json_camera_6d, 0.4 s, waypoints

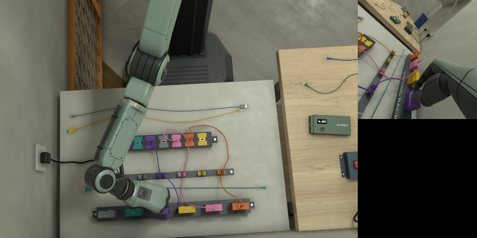R -64 264 1269, 12 43 90, 97 16 -21, 0, tips 18 46 148, 22 68 150, 8 54 76, -13 52 67. Base. Camera 2269, 0 -20 -98
{"arm": {"position": [-0.064, 0.264, 1.269], "rotation": [0.229, -0.890, 0.394, 0.966, 0.157, -0.206], "gripper": 0.000, "thumb": [0.018, 0.046, 0.148], "index": [0.022, 0.068, 0.150], "middle": [0.008, 0.054, 0.076], "ring": [-0.013, 0.052, 0.067]}, "base": [0.000, 0.000, 0.000]}

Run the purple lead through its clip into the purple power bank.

{"arm": {"position": [-0.063, 0.265, 1.284], "rotation": [0.229, -0.890, 0.394, 0.966, 0.157, -0.206], "gripper": 0.000, "thumb": [0.019, 0.051, 0.147], "index": [0.023, 0.064, 0.149], "middle": [0.008, 0.053, 0.076], "ring": [-0.013, 0.051, 0.069]}, "base": [0.000, 0.000, 0.000]}
